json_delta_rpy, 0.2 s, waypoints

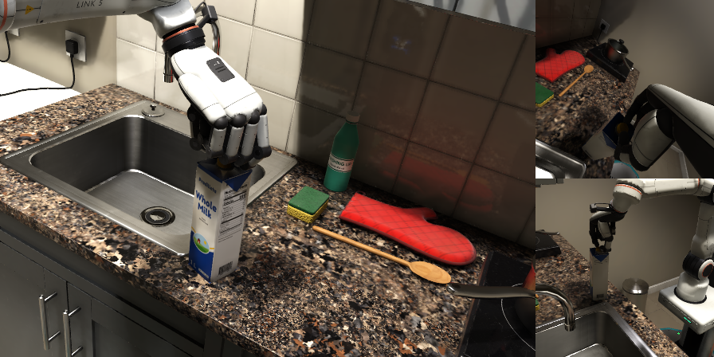R 529 -144 1137, 2 0 -100, -3 -100 0, 8, tips 23 44 153, 25 86 155, 9 62 99, -14 57 88, -30 57 80. Camera -109 -510 1560, 78 35 -51, 48 -86 15

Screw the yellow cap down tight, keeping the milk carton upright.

{"arm": {"position": {"x": -2.8, "y": 0.5, "z": -20.0}, "rotation": {"roll": 0.0, "pitch": 1.0, "yaw": -3.0}, "grip": 0.00, "thumb": {"thumb_x": 3.3, "thumb_y": 12.3, "thumb_z": -2.6}, "index": {"index_x": 2.0, "index_y": -10.0, "index_z": -3.3}, "middle": {"middle_x": 0.0, "middle_y": 0.0, "middle_z": -4.0}, "ring": {"ring_x": 0.0, "ring_y": 1.0, "ring_z": -4.0}, "little": {"little_x": 0.0, "little_y": 1.0, "little_z": -3.0}}}
